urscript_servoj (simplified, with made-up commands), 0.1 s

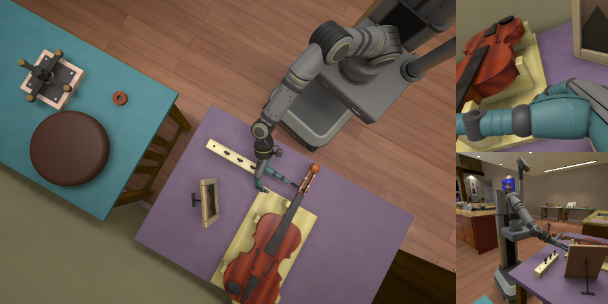R joints 38 50 32 92 62 33 -35, 593 56 75, -2 88 -47, 96 -12 -27, 74, tips 71 -9 84, 18 74 105, 4 81 105. Torso joints 425. Base. Camera 679 -84 1108, -6 -5 -100, -67 74 0
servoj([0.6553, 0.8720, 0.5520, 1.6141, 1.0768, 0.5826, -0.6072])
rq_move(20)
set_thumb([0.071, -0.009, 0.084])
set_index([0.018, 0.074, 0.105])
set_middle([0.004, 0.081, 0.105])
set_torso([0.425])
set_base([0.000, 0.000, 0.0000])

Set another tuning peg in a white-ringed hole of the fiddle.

servoj([0.6603, 0.8788, 0.5165, 1.5394, 0.9887, 0.6749, -0.6384])
rq_move(82)
set_thumb([0.013, 0.001, 0.105])
set_index([0.018, 0.060, 0.105])
set_middle([0.004, 0.072, 0.105])
set_base([0.000, 0.000, 0.0004])
